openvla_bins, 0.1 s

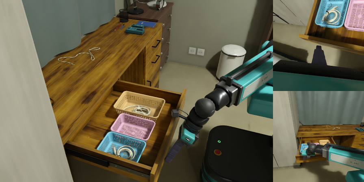R 131 281 979, -46 81 36, 22 -29 93, 0. Camera 878, -1 -81 -59

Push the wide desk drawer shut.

124 127 129 128 128 128 5
